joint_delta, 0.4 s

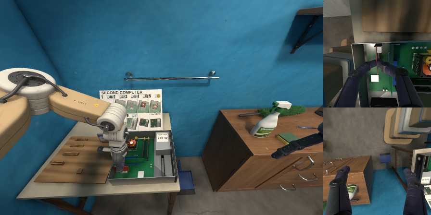R joints 158 49 -133 122 -82 39 59, 300 -365 1109, 0 0 -100, 0 100 0, 126, tips 0 -74 146, 0 74 147. L joints 102 21 -123 111 -66 3 6, 324 225 855, -8 11 -99, 99 16 -6, 0, tips 0 6 145, 0 -6 146. Torso joints 510. Base. Camera 107 9 1393, 79 9 -61, 11 -99 0

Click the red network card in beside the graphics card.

Ri500500500 L495511502502510493491500t500479488i500533478 B500500500
